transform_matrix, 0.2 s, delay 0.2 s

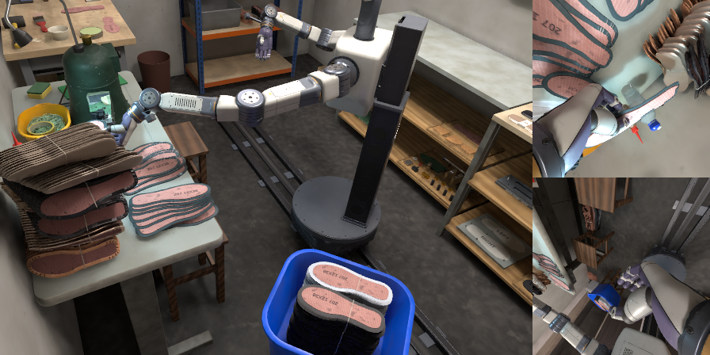R 534 -114 913, -41 91 2, 12 7 -99, 47, tips 15 16 125, 21 78 126, 4 78 125, -13 78 121, -28 80 109. L 675 792 911, 66 75 4, 8 -13 99, 0, tips 15 -38 125, 21 -53 126, 4 -52 125, -13 -49 122, -28 -50 109. Base. Camera -250 1540 1706, 30 -70 -65, -90 -44 6
right matrix: 0.903 0.117 -0.413 0.534 0.407 0.072 0.910 -0.114 0.136 -0.991 0.017 0.913; gripper: 0.047; thumb: 0.015 0.016 0.125; index: 0.021 0.078 0.126; middle: 0.004 0.078 0.125; ring: -0.013 0.078 0.121; little: -0.028 0.080 0.109
left matrix: -0.744 0.081 0.663 0.675 0.652 -0.131 0.747 0.792 0.148 0.988 0.045 0.911; gripper: 0.000; thumb: 0.015 -0.038 0.125; index: 0.021 -0.053 0.126; middle: 0.004 -0.052 0.125; ring: -0.013 -0.049 0.122; little: -0.028 -0.050 0.109
base: 0.000 0.000 0.000

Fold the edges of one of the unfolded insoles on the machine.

right thumb: 0.015 0.016 0.124; middle: 0.005 0.078 0.125; ring: -0.013 0.078 0.122
left matrix: -0.744 0.081 0.663 0.673 0.652 -0.132 0.747 0.792 0.148 0.988 0.045 0.911; thumb: 0.016 -0.050 0.121; index: 0.020 -0.045 0.123; middle: 0.004 -0.051 0.124; ring: -0.012 -0.047 0.121
